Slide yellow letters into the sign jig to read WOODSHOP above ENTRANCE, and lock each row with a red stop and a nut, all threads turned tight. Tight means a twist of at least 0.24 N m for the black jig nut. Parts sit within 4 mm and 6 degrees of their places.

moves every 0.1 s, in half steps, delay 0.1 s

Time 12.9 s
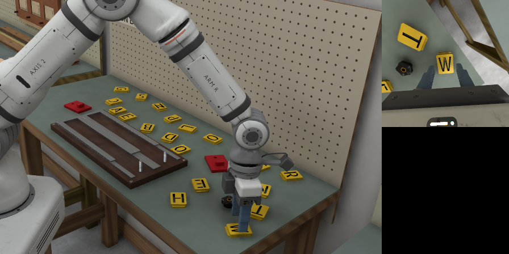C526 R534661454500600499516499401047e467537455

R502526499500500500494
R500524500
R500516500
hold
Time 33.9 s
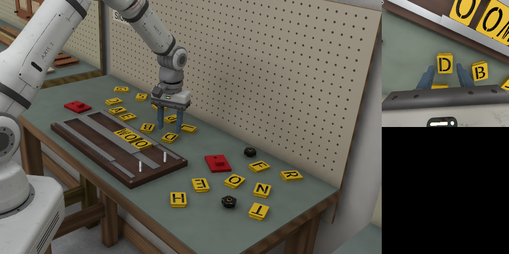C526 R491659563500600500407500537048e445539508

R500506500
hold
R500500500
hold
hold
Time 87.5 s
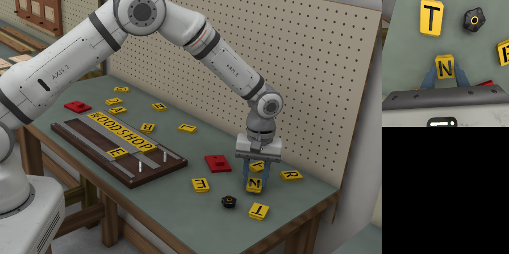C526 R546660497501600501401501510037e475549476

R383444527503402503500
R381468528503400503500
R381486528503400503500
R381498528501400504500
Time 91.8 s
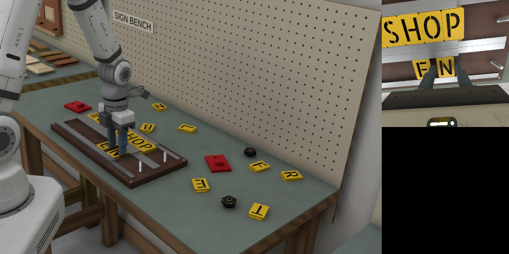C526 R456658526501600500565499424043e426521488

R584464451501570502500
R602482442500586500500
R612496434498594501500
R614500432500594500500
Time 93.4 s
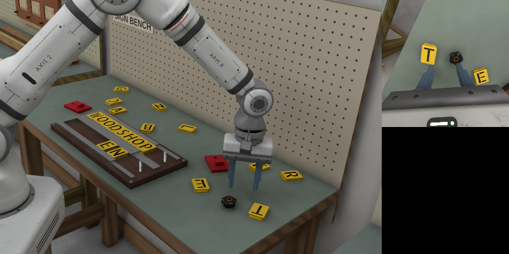C526 R541654477499600500402500519048e466537467

R543538475500538500500
R518524491499516498500
R502510499499504498500
hold
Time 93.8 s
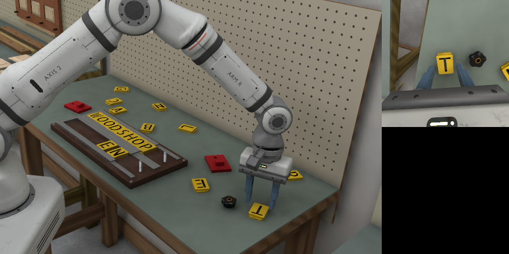C526 R548661472500600500409500542048e475546464

hold
hold
hold
R501504502
R501510502500498500500
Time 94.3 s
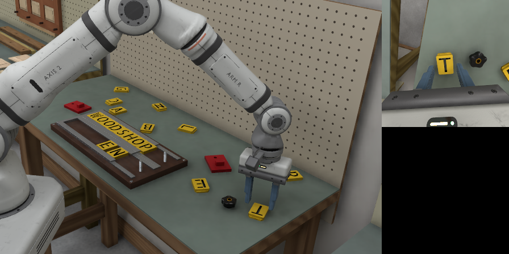C526 R548661472500600500409500542048e475546464

R501520502
R500524500500500500493
R500524500500500500500
R500516500500500500483
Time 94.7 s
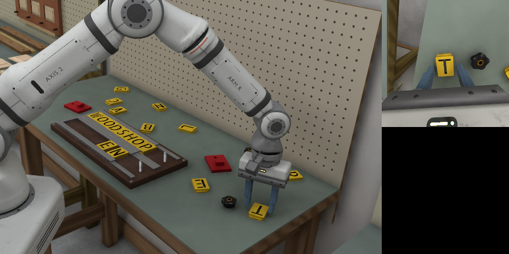C526 R548664473500600500409500541048e476547464

hold
hold
hold
R500500500500500500492
R498492501500498500500
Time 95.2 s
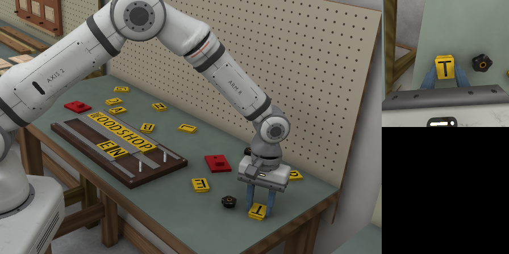C526 R548666473500600500409500541037e477548465

R495480504500494500500
R475452514502476499500
R450432527502454499500
R422428541502428499500
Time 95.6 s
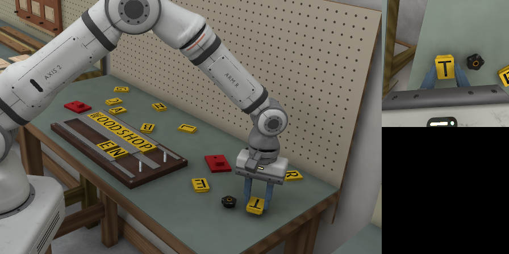C526 R545660474500600501405500531037e474545465

R404444551502412499500
R397468553502404501500
R395486553503402503500
R397498555503402503500
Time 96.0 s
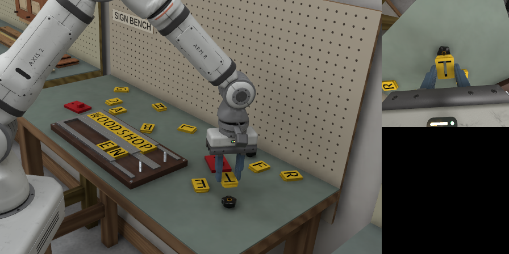C526 R526650484500600502404500471037e459532468

R397502555503402503500
R395500555503402503500
R395500555503400503500
R395500555501402504500
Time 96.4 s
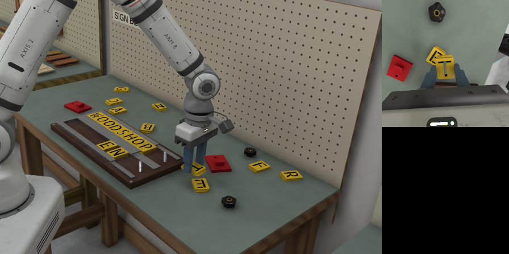C526 R506650495496600503444500417037e448525472

R395500555499402504500
R395500555499402504500
R397500555500402506500
R398506552500402506500
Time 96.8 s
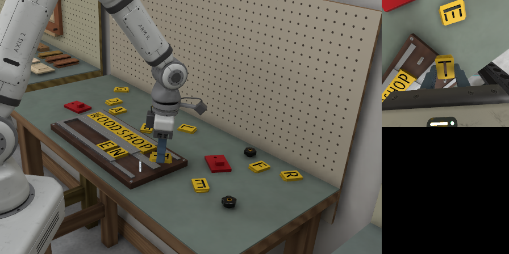C526 R484651506493600499509499400037e438521476

R402516551499408504500
R420532542499426502500
R446540528499450502500
R475536514501474502500
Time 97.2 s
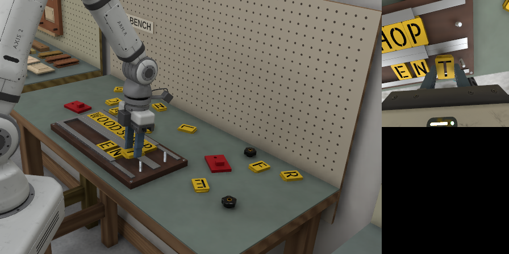C526 R467655515493599493563499422037e431520482

R491524505
R498510501
hold
hold
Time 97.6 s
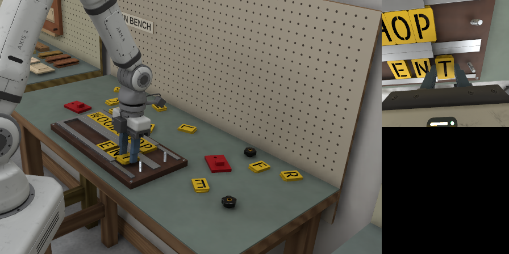C526 R465659516492599493568500427037e433522486

hold
R502504499
R502508499
R502508499
R502504501501500498500
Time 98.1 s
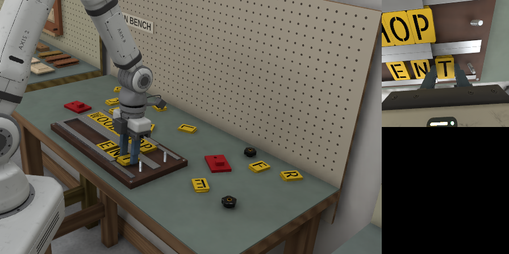C526 R465660516492599493568500427037e433522487

R503502503505500494500
R503504503508500491500
R501504502511500488500
R501504502511500488510
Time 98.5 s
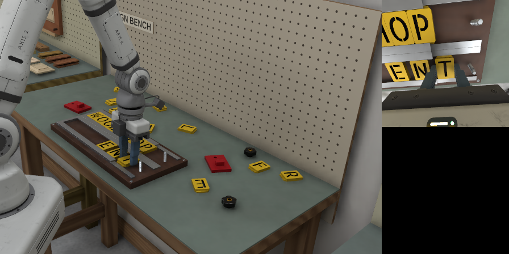C526 R465661516496600496568500426037e433522486

R501502502507500494506
hold
R500500500500500500500
R499500498
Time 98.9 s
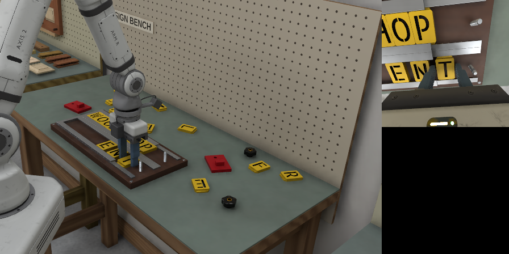C526 R465661516500600500568500426043e432521485

hold
hold
hold
R489500512
R478500525
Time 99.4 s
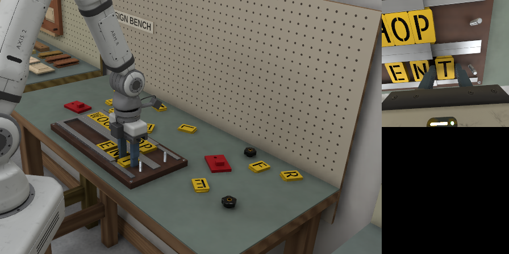C526 R465661516500600500568500426043e432521485

R465500539
R460500543
R465500537
R475498528
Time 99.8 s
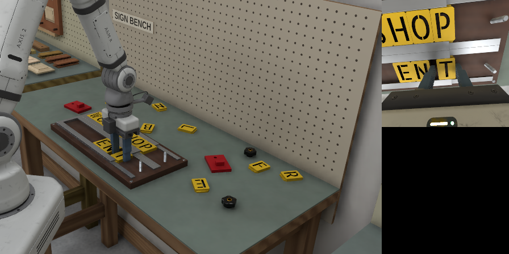C526 R458661524501600500568500426043e429521488

R487488514
R503476503
R532460497500504500500
R565450494500508500505
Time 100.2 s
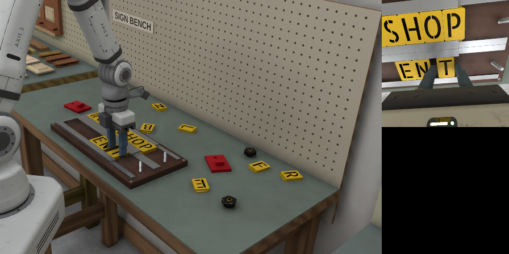C526 R457658526501600500568500426043e426521489

R597462491500512500500
R618480489500514500500
R630494488500516500500
R632498487500516500500
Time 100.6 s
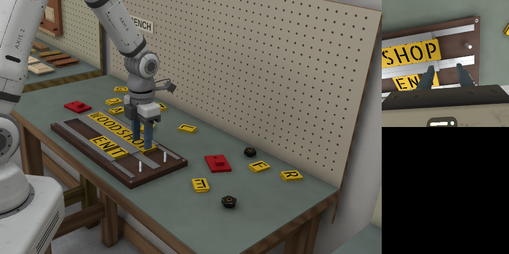C526 R476652524500600500561500421048e431521485

R631500485500514500500
R632502487499514498500
R632502489499516498500
R630500490499516498500
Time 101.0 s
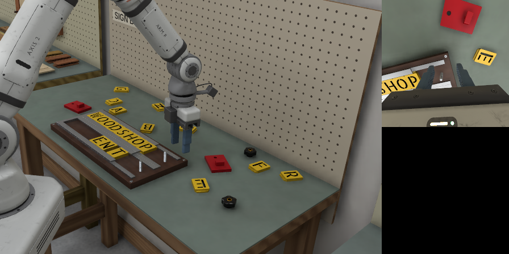C526 R503652522500600500552500415048e445527485

R630500488500514500500
R630500488500514500500
R630500488499516498500
R630500488499516498500
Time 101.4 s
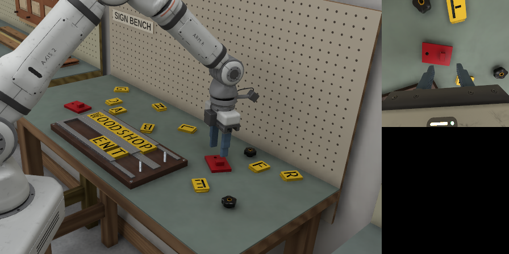C526 R529652520499600500543501410048e460537486

R630500488499516498500
R632502487500514500500
R630508490499514498500
R628518488499514498500
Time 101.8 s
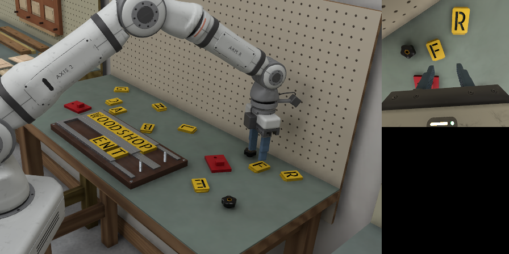C526 R555652517499600500533500406048e475552486

R610532491499514498500
R587542492502510499500
R549538498501506498500
R521524500
